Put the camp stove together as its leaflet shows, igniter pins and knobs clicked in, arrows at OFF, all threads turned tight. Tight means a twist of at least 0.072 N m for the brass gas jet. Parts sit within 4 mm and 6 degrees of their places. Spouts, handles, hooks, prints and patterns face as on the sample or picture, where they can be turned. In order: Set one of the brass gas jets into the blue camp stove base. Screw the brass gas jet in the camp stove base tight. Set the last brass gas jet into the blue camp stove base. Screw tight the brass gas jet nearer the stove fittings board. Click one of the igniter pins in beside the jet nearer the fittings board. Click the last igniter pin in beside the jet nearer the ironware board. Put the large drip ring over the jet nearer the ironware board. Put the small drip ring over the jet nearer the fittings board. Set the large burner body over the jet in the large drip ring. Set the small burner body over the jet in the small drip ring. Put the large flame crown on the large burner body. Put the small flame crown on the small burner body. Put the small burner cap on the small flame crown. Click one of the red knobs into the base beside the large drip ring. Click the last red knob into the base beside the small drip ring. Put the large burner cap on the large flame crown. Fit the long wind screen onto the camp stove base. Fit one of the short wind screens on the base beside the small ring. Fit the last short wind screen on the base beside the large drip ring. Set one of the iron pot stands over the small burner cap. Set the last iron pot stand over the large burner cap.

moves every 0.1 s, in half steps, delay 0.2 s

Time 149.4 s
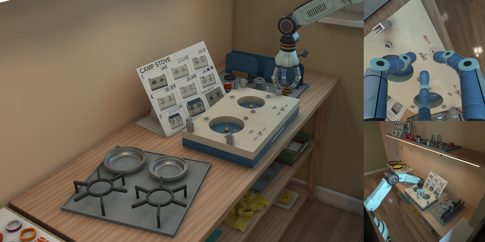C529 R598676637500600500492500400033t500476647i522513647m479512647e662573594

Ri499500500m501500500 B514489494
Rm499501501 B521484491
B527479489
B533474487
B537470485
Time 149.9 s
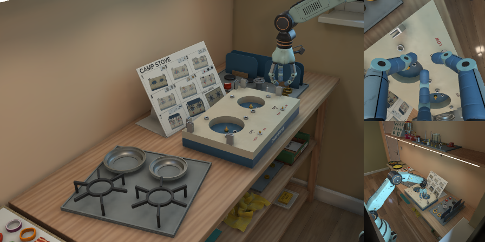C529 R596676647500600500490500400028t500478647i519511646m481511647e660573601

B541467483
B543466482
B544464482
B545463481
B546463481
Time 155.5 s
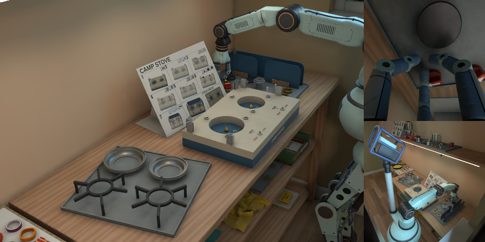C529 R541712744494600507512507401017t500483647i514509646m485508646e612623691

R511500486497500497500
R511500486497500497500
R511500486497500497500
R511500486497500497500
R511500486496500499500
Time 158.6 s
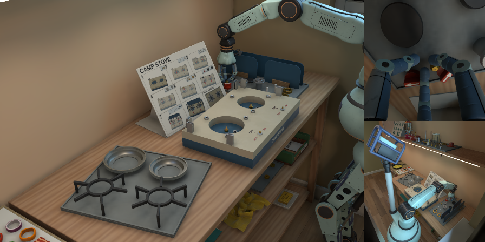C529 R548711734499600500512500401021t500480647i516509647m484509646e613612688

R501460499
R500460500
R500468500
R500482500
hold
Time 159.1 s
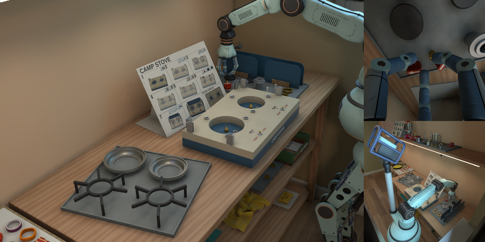C529 R548701734499600500512500401028t500478647i519511647m481511646e614606687

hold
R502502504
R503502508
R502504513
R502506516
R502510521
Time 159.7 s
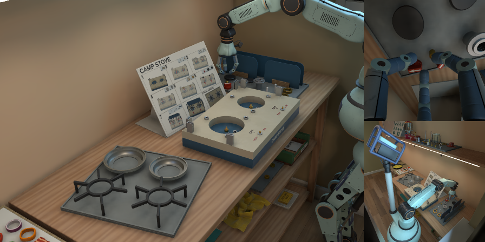C529 R549700735499600500512500401028t500478647i519511647m481511646e615605688

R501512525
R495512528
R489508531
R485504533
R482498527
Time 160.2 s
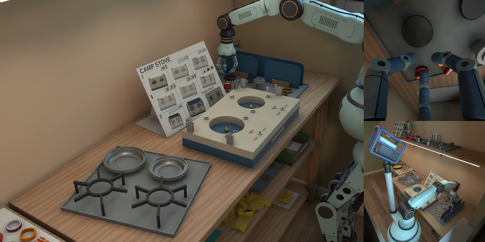C529 R549703741499600500512500401028t500478647i519511647m481511646e614613691

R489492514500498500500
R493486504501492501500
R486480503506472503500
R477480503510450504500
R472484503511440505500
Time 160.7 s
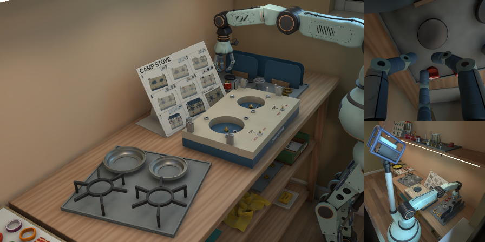C529 R546702747499600500513500401028t500478647i519511647m481511646e613626693

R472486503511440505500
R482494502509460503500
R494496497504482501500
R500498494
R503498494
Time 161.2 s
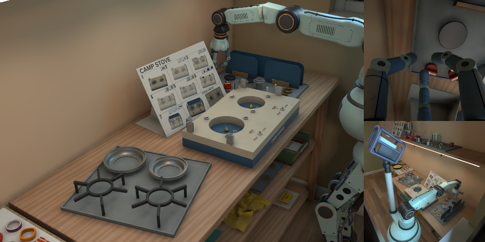C529 R539698748494600508558510419028t500478647i519511647m481511646e612625691

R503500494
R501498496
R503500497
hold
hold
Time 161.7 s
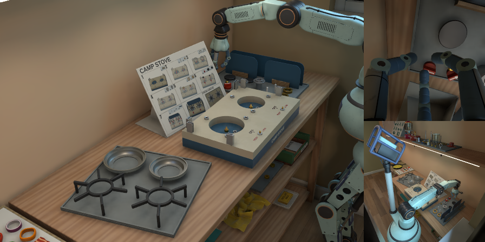C529 R539697746493599508560511421028t500478647i519511647m481511646e612619690

hold
R503496503
R506494506
R516494504
R525494499
R531494488
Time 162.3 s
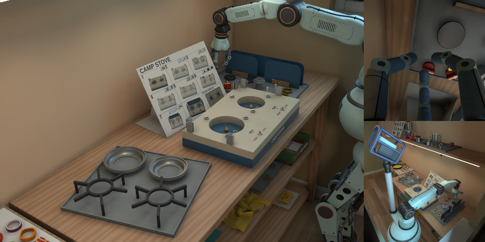C529 R540696747493599508560510420028t500478647i519511647m481511646e613618691

R533494477500502500500
R535494467499512499500
R532496458494526497500
R520502456490546496500
R508506457489558495500
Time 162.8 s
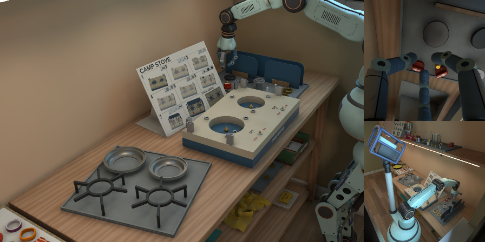C529 R547695744493599508558511419028t500478647i519511647m481511646e617601688

R498508465489554495500
R492510473491542495500
R491508480494524497500
R491506486
R494504492
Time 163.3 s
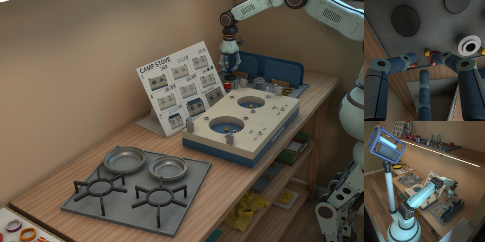C529 R551696732499600501515501401028t500478647i519511647m481511646e616599685

R496504496
hold
hold
hold
R500514500500506500500
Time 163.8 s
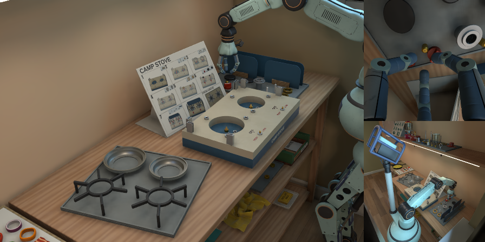C529 R549698730500600500512500401028t500478647i519511647m481511646e615600685

R501530501501510499500
R501542501501510499500
R500548500500510500500
R500548500
R500538500t500505500i496498500m504498500
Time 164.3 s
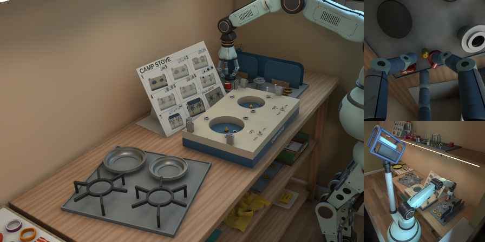C529 R549705730500600500506500400028t500478647i519511647m481511646e614603685

R500526500
R500514500t500505500i496498500m504498500
R500506500t500505500i496498500m504498500
Rt500505500i496498500m504498500
Rt500505500i496497500m504498500
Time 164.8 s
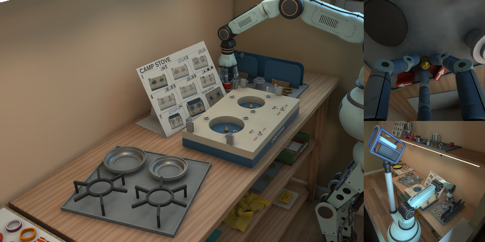C529 R549712730500600500504500400020t500482647i516509647m484509646e613608686

Rt500505500i498499500m502499500
Rt500502499i497498498m503498498
Rt500506496i490495494m509495494
Rt500511494i484491491m515491491
Rt500513493i483491490m517491490
R500498500t500512494
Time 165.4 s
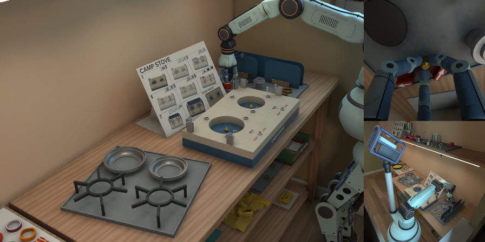C529 R549712730500600500504500400012t500488647i513507647m487507646e613608686

R500488500m516492491
R500476500
R501460499
R501444496500496500500
R504426490500490500500
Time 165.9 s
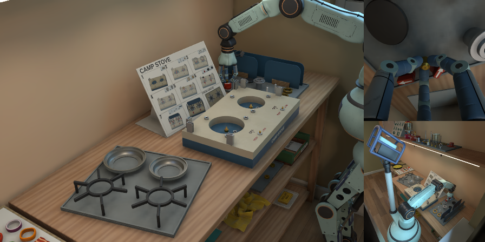C529 R549710730500600500504500400010t500489646i512507646m487506646e613607686

R508416486500486500500
R512410476500482500500
R516410463500476500500
R520414450500472500500
R526424439499468499500i485490491m517493491
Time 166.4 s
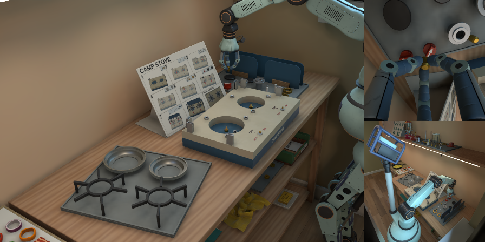C529 R551690726500600500514501401010t500489646i511507646m487506646e618591682

R528436427499466499500
R528448419499468499500
R526460412500468497500
R525470408500466497500
R521482403499466499500
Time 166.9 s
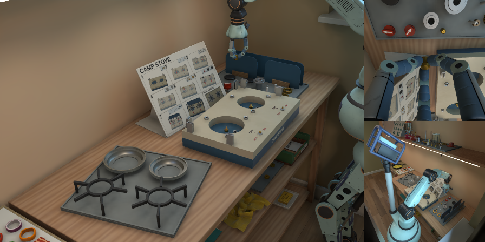C529 R558670708499600500543501410010t500489646i512507646m488507646e628571669

R515490401499468499500
R506498398500466500500
R501504398499466501500
R492512401497468500500
R484516401499468499500
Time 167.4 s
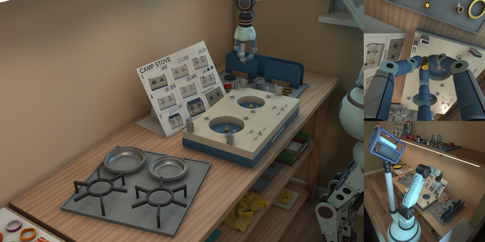C529 R563665681500600501570501428010t500489646i512507646m488507646e635559656

R478522401499466499500
R473524404500466500500
R468526409499468501500
R466528409497468500500
R463528409499466499500
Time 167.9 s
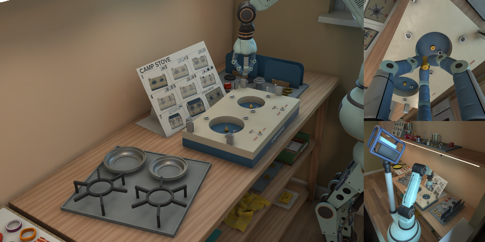C529 R559670654500600501589501454010t500489646i512507646m488507646e632560646

R460528409500466500500
R461528410499468501500
R460528412499468501500
R459528413499472501500
R459530413499476501500
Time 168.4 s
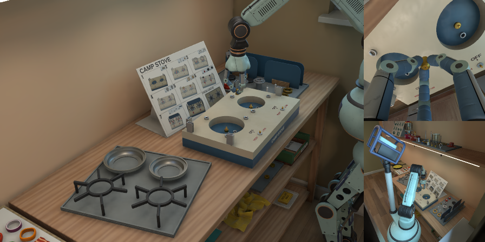C529 R549678629500600501599500483010t500489646i512507646m488507646e622568635

R466532423499482501500
R470532436499488501500m517494492
R479530455499494501500
R487526473
R494520486
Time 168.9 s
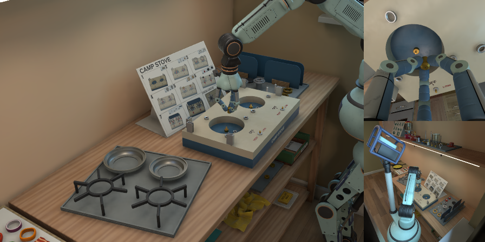C529 R539686607500600500600500504010t500489646i512507646m488507646e612579624

R497514494
R499506499
hold
hold
hold
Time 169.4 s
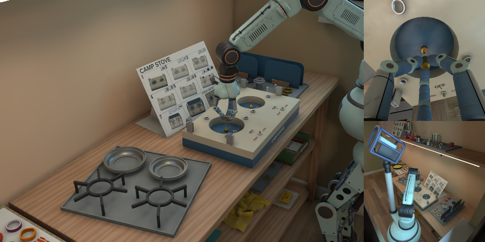C529 R537691603499600500600501505010t500489646i512507646m488507646e610583622

hold
R499516501500498500500i484492490m517493490
R497532500501498499500
R497534500
R499526499
R500520500
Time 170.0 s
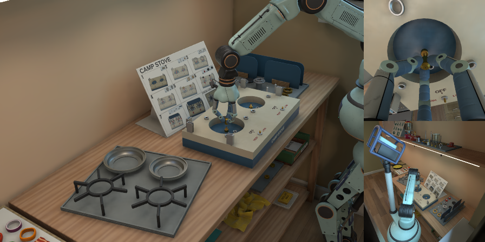C529 R537696603500600500600500506010t500489646i512507646m488507646e608586622

R500514500
hold
R500502500
hold
hold
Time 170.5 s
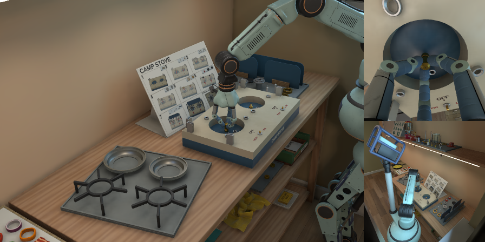C529 R536700603500600500600500506010t500489646i512507646m488507646e607588621

Rt500506497i492495496m509496496
Rt500501500i499500500m501500500
Rt500498500i502501500m498501500
Rt500496500i503502500m497502500
Rt500496499i504502499m497502499
Ri503501500
Rt500497500i501501500m499501500
Rt500497501
Ri501500501
R503500500i501500500
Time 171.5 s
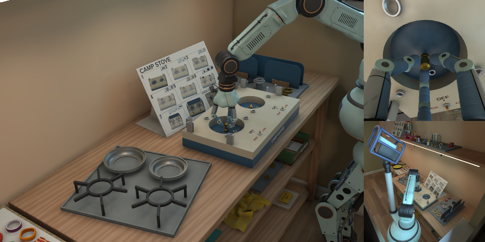C529 R536700603500600500600500506021t500482646i516510646m483510646e607588621

Rt500505500i496497500m504497500
R503500500
Rt500505500
Ri496497500m504498500
Rt500500499i496498500m501500500
Rt500502499i499499499m501499499
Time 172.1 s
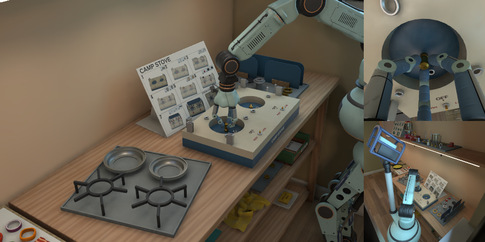C529 R537700603500600500600500506014t500485647i513508647m486508647e607588621

Rt500508497i493496496m508495496
Rt500512495i488493493m513492493
Ri488493493m513493493
hold
R500500500500524500500m512493493
R500500500500568500500i488493493
R500500500500600500500
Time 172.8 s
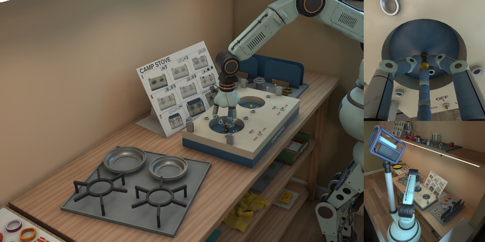C529 R537700603500600500600500503011t500487647i511506646m488507646e607588621

R500500500500608500500t500512494i486492492m514491492
R500500500500610500500t500513493i484491490m515490490
R500500500500610500500t500514492i483491489m516489489
R500500500500610500500t500514493
R500498500500610500500
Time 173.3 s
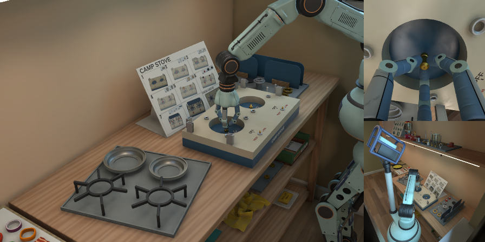C529 R537700603500600500561500421010t500487646i511506646m488507646e607588621

R500498500500610500500t500513493
R500500500500610500500
R500500500500608500500
R500498500500610500500
R499500501500610500500
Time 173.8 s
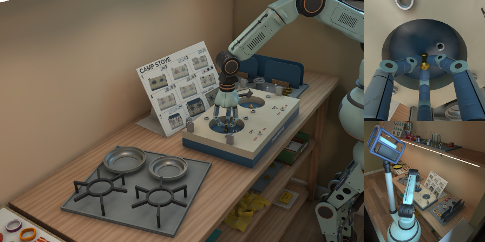C529 R537700603500600500462500407010t500487646i511507646m488507646e607588621

R499500501500610500500
R499498501499610501500
R499500501499610501500
R499500501500610500500
R499498501500610500500
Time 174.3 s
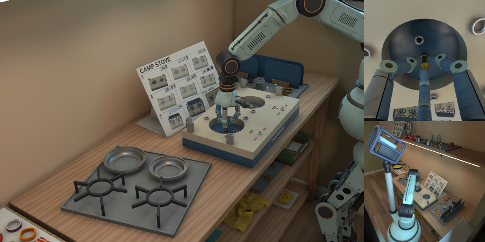C529 R537700603500600500401500486010t500487646i511506646m489507646e607588621

R499500501500610500500
R501500501500610500500
R501500501500610500500
R500500500500610500500
R501500501500610500500
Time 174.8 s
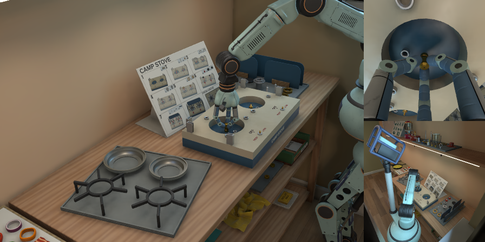C529 R537700603500600500438500579010t500487646i511506646m489507646e607588621

R501500501500610500500
R500500500500610500500
R500500500500608500500
R501500501500610500500
R500500500500610500500
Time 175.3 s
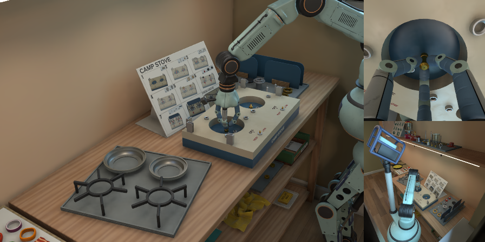C529 R537700603500600500537500593010t500487646i511506646m488507646e607588621

R500500500500586500500t500507497i491495496m508494496
R500498500500540500500t500500501i500500501m501500500
Rt500498500i502501500m498501500
R500500500t500496499i503502499m497502499
R500502500501500499500t500496499i503502499m497502499
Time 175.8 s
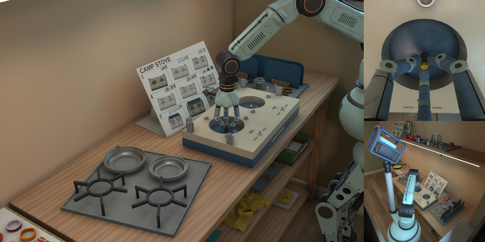C529 R537700603500600500588500547012t500486647i512507647m487508647e607588621

hold
R500500500500500500500t500498500i502501500
Rm499500501
Ri501501501m499500501
Ri501501501
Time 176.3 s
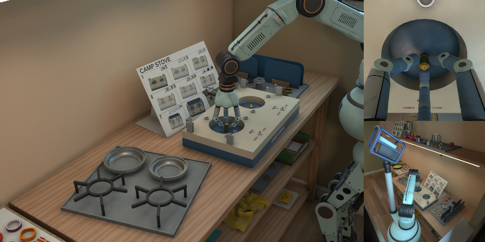C529 R537700603500600500589500547020t500481646i515509646m484509646e607588621

R500500500500474500500
R500500500500430500500
R500500500500402500500
R500500500500392500500
R500500500500390500500
R500500500500388500500
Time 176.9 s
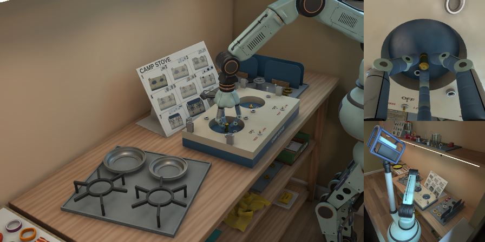C529 R537700603500600500559500580022t500481646i517510647m483510647e607588621

R500500500500390500500
R500500500500390500500
R500500500500390500500
R500500500500390500500
R500500500500392500500
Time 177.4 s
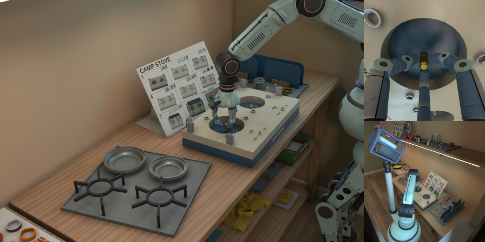C529 R537700603500600500470499595022t500481646i517510647m483510647e607588621

R500500500500390500500
R500500500500390500500
R500500500500390500500
R500498500500390500500
R500498500501390499500
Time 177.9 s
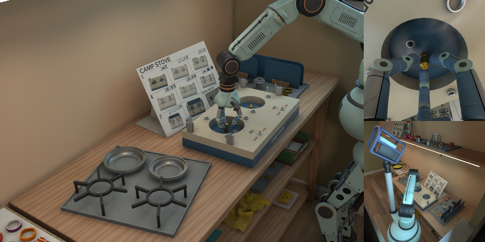C529 R537700603499600500401499511022t500481646i517510647m483510647e607588621

R500500500501390499500
R499502499500390500500
R500500500500390500500
R500500500500390500500
R500500500500390500500
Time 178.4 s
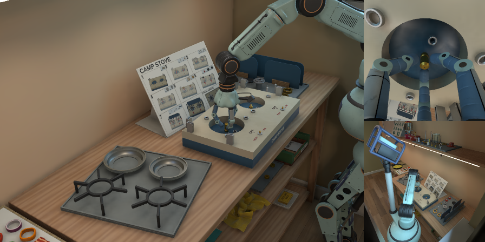C529 R537700603500600500432500426022t500481646i517510647m483510647e607588621

R500500500500390500500
R500500500500388500500
R500500500500388500500
R500500500500390500500
R500500500500390500500
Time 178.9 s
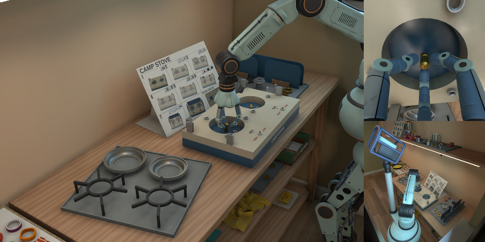C529 R537700603500600500540500408022t500481646i517510647m483510647e607588621

R500500500501390501500t500504500i495497500m504498500
R500500500501390501500
R501500499500414500500t500504501i495497500m505497500
R500500500500460500500t500504501i495497500m505497500
Rt500505500i499499499m505497500
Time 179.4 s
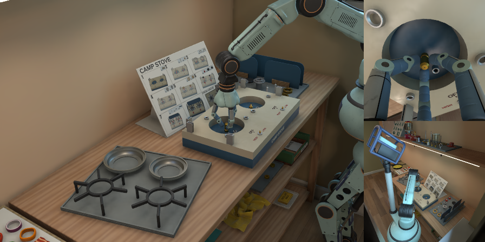C529 R537700603500600500598500479018t500483646i515509647m485509647e607588621

Rt500503498i495497497m505498497
R500502500t500508495i488492493m512494493
Rt500512493i483490490m516491489
Rt500509495i487492492m513493492
hold
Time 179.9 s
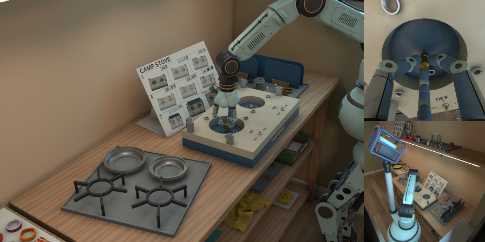C529 R537700603500600501600500507011t500486647i512507647m488507647e607588621

Rt500509495i487492492m513493492
R500500500500524500500m514493492
R500500500500568500500t500510495
R500500500500600500500i486492492
R500500500500610500500t500511495i485491491m515492491
R500500500500610500500t500512494i483490490m517491490
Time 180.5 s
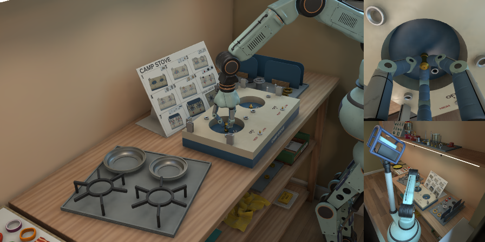C529 R537700603500600501596500473010t500487646i511506646m488507646e607588621

R500500500500610500500t500513493i483490489m517490489
R500500500500610500500
R500500500500612500500
R500500500500612500500
R500500500500612500500
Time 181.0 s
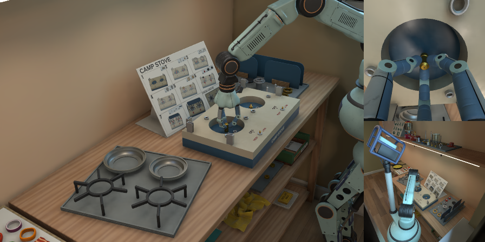C529 R537700603500600500525500403010t500487646i511506646m489507646e607588621

R499500501500610500500
R499500501500608500500
R500500500500608500500
R500500500500610500500
R500500500500612500500
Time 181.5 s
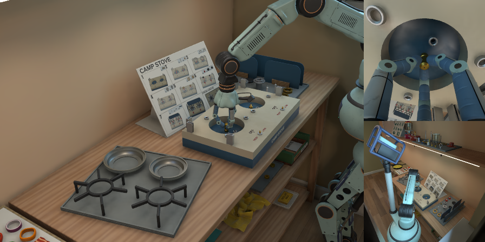C529 R537700603500600500429500430010t500487646i511506646m489507646e606589621

R500500500500612500500
R500500500500610500500
R501500501500610500500
R501500501500608500500
R500500500500610500500
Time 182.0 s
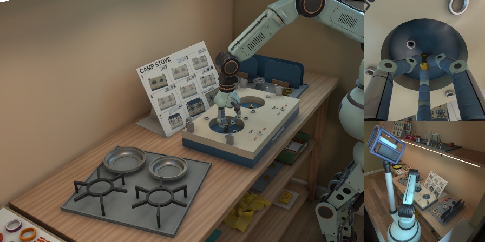C529 R537701603500600500402500518010t500487646i511506646m489507646e606588621

R500500500500612500500
R500500500501610501500
R500500500501610501500
R500500500500612500500
R500500500500612500500
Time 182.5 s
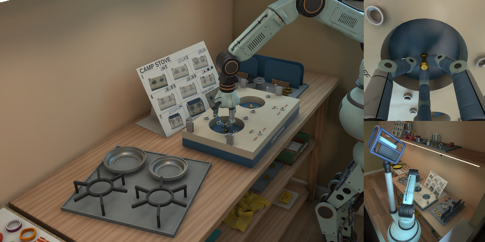C529 R537701603500600500465500594010t500487646i511506646m489506646e607588621

R500500500500610500500
R500500500500610500500
R500500500500612500500
R500500500500586500500t500507497i491495495m509495495
R500500500500540500500t500499500i499500500m501500500
